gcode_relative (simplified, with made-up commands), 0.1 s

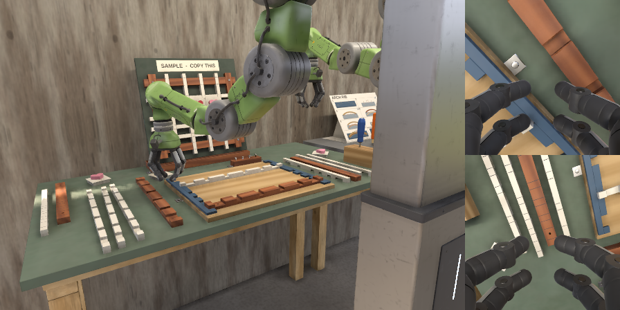R 555 -324 1104, 0 0 -100, 29 96 0, 23, tips 18 -20 146, 18 19 147, -18 19 147, -18 -19 147. L 526 311 917, 0 -1 -100, 66 76 -1, 21, tips 18 19 146, 18 -19 146, -18 -20 146, -18 19 146. Base. Camera -398 591 1210, 85 -48 -24, -50 -87 -3

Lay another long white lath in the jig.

T1 G91 G1 X0.1 Y0.3 Z0.1 A0.0 B0.0 C0.0 S22.9
T2 G91 G1 X-3.5 Y28.2 Z0.1 A0.1 B0.0 C6.6 S21.8
